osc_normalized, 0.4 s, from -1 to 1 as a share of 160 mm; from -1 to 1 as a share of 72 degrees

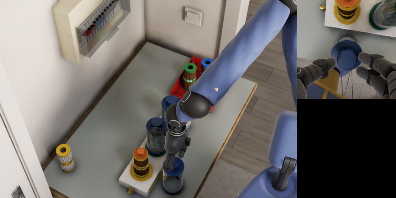R 407 108 1062, 1 1 -100, 55 -83 0, 41, tips 0 -32 176, 15 32 178, -15 30 177. Camera -287 648 2472, 54 -34 -77, -55 -84 -1

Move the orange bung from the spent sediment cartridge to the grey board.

[0.191, 0.149, 0.131, -0.014, -0.003, -0.209, 0.43, 0.000, -0.006, 0.000, 0.000, 0.000, 0.000, 0.000, 0.016, 0.000]
